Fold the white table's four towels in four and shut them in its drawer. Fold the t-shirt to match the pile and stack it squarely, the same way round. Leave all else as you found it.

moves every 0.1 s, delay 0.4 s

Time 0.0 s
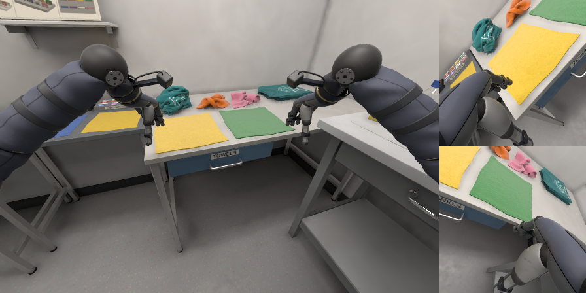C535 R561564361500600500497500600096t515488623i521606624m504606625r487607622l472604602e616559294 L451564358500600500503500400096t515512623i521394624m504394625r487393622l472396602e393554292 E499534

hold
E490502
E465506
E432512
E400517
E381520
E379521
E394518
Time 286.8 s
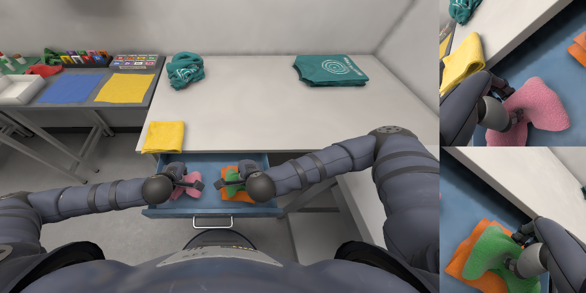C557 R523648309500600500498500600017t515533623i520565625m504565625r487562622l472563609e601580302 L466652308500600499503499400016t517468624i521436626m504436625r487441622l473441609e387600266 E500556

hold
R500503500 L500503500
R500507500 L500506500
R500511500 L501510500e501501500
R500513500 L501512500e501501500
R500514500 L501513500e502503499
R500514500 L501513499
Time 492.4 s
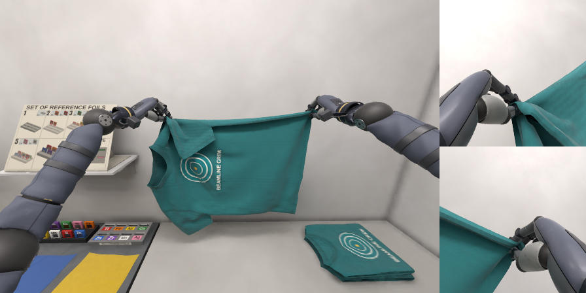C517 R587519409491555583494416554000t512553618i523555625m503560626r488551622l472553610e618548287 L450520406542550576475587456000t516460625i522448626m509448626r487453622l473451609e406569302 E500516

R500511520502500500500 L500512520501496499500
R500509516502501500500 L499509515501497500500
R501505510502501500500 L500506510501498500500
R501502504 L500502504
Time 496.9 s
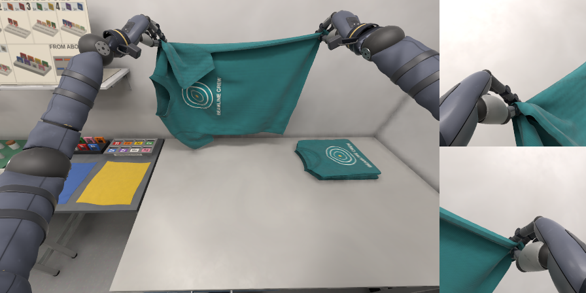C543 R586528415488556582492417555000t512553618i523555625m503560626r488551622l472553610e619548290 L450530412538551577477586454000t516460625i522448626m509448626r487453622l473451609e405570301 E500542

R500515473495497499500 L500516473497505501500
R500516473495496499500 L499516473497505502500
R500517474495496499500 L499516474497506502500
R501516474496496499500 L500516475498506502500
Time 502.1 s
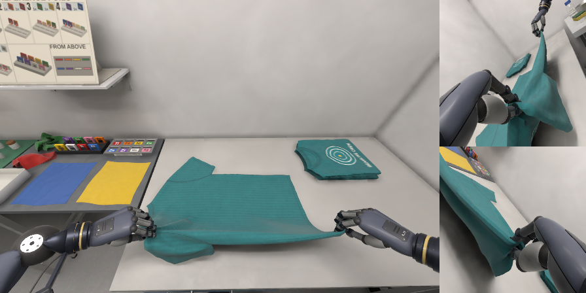C543 R589624294479594527443466575000t512554618i523555625m503560626r488551622l472553610e630563191 L453626291548585522422553466000t516460625i522448626m509448626r487453622l473451609e378592204 E500542

hold
hold
hold
hold
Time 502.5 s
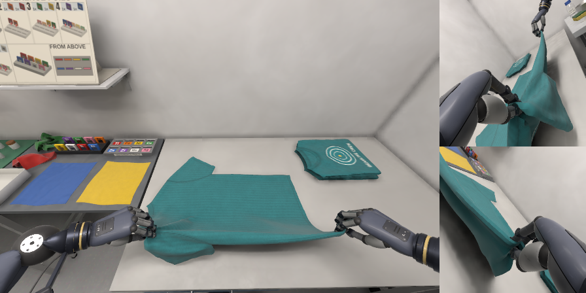C543 R590624294479594527443466575000t512554618i523555625m503560626r488551622l472553610e630563191 L453626291548585521422553466000t516460625i522448626m509448626r487453622l473451609e378592203 E500542

hold
E500507
E500528
E500552
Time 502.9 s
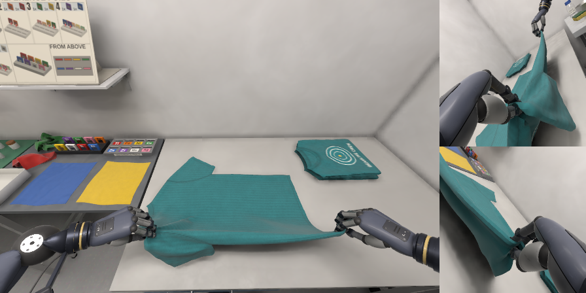C543 R590624294479594527443466575000t512554618i523555625m503560626r488551622l472553610e630563191 L453625291548585521422553466000t516460625i522448626m509448626r487453622l473451609e378592203 E500542

E500563
E500552
hold
hold
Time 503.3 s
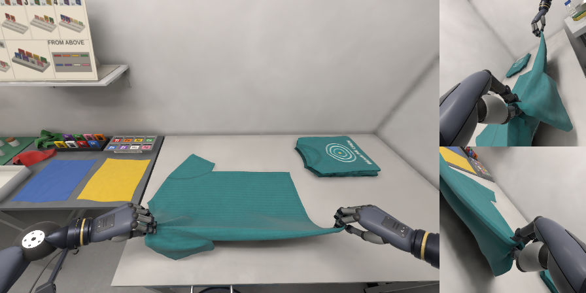C545 R590623294479594527443466575000t512554618i523555625m503560626r488551622l472553610e630562191 L453625291548585521422553466000t516460625i522448626m509448626r487453622l473451609e378592204 E500544

hold
hold
hold
hold
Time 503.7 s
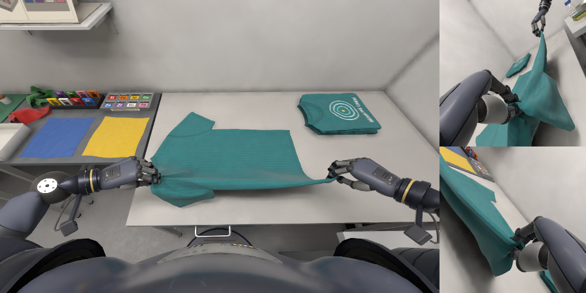C558 R590618297479594527443466575000t512554618i523555625m503560626r488551622l472553610e630557194 L453620294548585521422553467000t516460625i522448626m509448626r487453622l473451609e378587206 E500557

R500501499 L500501499
R499507495498500499500 L499507496499500501500
R497513492496501497500 L498514493499500502500
R496518492494502496500 L497519493499499503500
R497520495493504495500 L497521495498498504500
R498519498493504495500e514476528 L498519498497497505500e496493502
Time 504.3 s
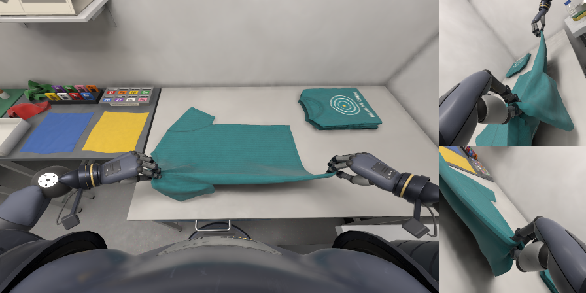C559 R590618297479594527443466575000t512554618i523555625m503560626r488551622l472553610e630557194 L453620294548585521422553467000t516460625i522448626m509448626r487453622l473451609e378587206 E500558

R497516500493504496500e512485526 L499517500497496506500e494491504
R497515501493505496500e508500518 L499515500498496506500e495493505
R497515500493505495500e505514510 L499515500498496506500e494493506
R498514501492506495500 L499514500497494505500e494492507
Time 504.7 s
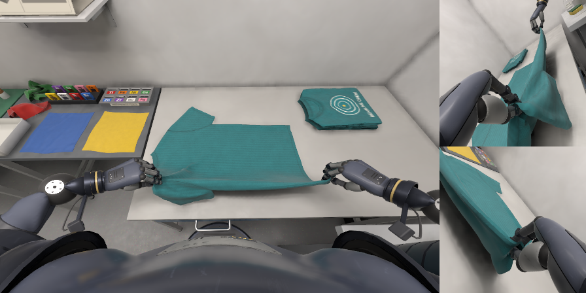C559 R589627293487597518445477580000t512554618i523555625m503560626r488551622l472553610e635547203 L451629291543588520420548463000t516460625i522448626m509448626r487453622l473451609e378586205 E500558

R499513502492507495500 L499514501497493505500
R499514504492507496500 L500514502497492505500
R498514507492507497500e508507526 L500513504497492505500
R498513509492507497500e509502533 L499511506497491504500
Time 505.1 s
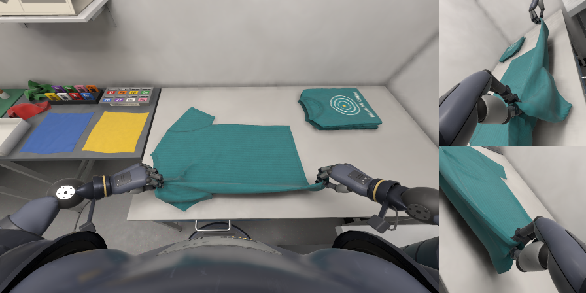C559 R588633293493599510448488585000t512554618i523555625m503560626r488551622l472553610e637549208 L451635291536592519419540458000t516460625i522448626m509448626r487453622l473451609e376584206 E500558

R499512509493508496500e508499536 L499511508497491504500
R499511510493508496500e507497538 L500511508497491504500
R499511510492507497500 L500510508497491505500
R499511511492507497500 L499509508497491505500
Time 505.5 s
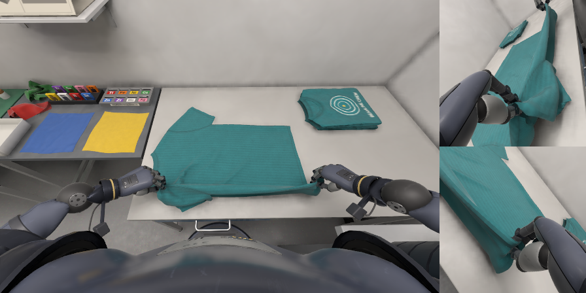C559 R587640295499600498457502590000t512554618i523555625m503560626r488551622l472553610e639555215 L450642292527595518422532447000t516460625i522448626m509448626r487453622l473451609e375583209 E500558

R499511510493507497500 L500508507497491504500
R499510509494506498500 L500508506496491504500
R499510508494505499500 L500508506496491504500
R499509507494505499500 L500507506496490504500
